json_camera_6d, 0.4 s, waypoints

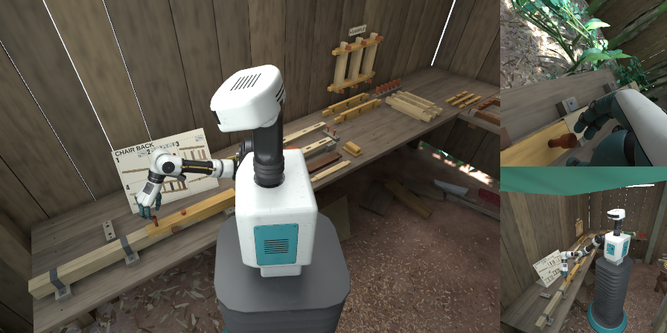R -380 179 1139, -10 71 70, -45 59 -67, 29, tips 15 25 124, 24 69 126, 6 69 125, -10 41 65, -21 40 59. Base. Camera 1019, -6 -76 -65
{"arm": {"position": [-0.380, 0.179, 1.139], "rotation": [0.885, 0.385, -0.261, -0.453, 0.592, -0.666], "gripper": 0.029, "thumb": [0.015, 0.025, 0.124], "index": [0.024, 0.069, 0.126], "middle": [0.006, 0.069, 0.125], "ring": [-0.010, 0.041, 0.065], "little": [-0.021, 0.040, 0.059]}, "base": [0.000, 0.000, 0.000]}

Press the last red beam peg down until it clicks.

{"arm": {"position": [-0.379, 0.171, 1.151], "rotation": [0.889, 0.255, -0.381, -0.454, 0.598, -0.660], "gripper": 0.029, "thumb": [0.015, 0.024, 0.124], "index": [0.024, 0.069, 0.126], "middle": [0.006, 0.069, 0.125], "ring": [-0.010, 0.040, 0.065], "little": [-0.021, 0.039, 0.060]}, "base": [0.000, 0.000, 0.000]}
